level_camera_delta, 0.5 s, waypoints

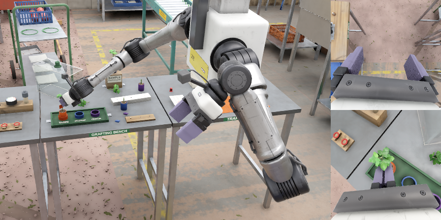R -448 914 1578, -66 66 36, 48 0 88, 2. L 64 493 767, -68 71 -16, -15 7 99, 94. Camera 1020, 3 51 86, 100 -5 0

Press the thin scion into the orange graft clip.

R502502499506500511501 L500500500500500500500
